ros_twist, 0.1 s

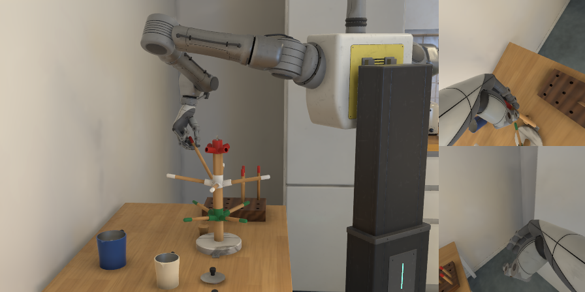R 464 -400 488, 5 64 -77, 100 -9 0, 30, tips 15 28 134, 25 73 136, 7 74 135, -11 43 72. L 490 348 294, -54 -19 -82, -62 -56 54, 1, tips 17 -41 133, 26 -58 135, 6 -60 134, -11 -46 60. Base. Camera -1131 1135 647, 86 -47 -19, -48 -88 -2

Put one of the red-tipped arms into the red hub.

right_twist: {linear: {x: 0.000, y: 0.000, z: 0.000}, angular: {x: 0.00, y: 0.00, z: 0.00}}
right_gripper: {position: 0.030}
right_thumb: {thumb_x: 0.000, thumb_y: 0.000, thumb_z: 0.000}
right_index: {index_x: 0.000, index_y: 0.000, index_z: 0.000}
right_middle: {middle_x: 0.000, middle_y: 0.000, middle_z: 0.000}
right_ring: {ring_x: 0.000, ring_y: 0.000, ring_z: 0.000}
left_twist: {linear: {x: -0.025, y: 0.139, z: 0.058}, angular: {x: -0.36, y: 0.80, z: -0.11}}
left_gripper: {position: 0.000}
left_thumb: {thumb_x: -0.005, thumb_y: 0.000, thumb_z: 0.009}
left_index: {index_x: 0.000, index_y: 0.000, index_z: 0.000}
left_middle: {middle_x: 0.000, middle_y: 0.000, middle_z: 0.000}
left_ring: {ring_x: 0.000, ring_y: 0.000, ring_z: 0.000}
cmd_vel: {linear: {x: 0.000, y: 0.000}, angular: {z: 0.00}}
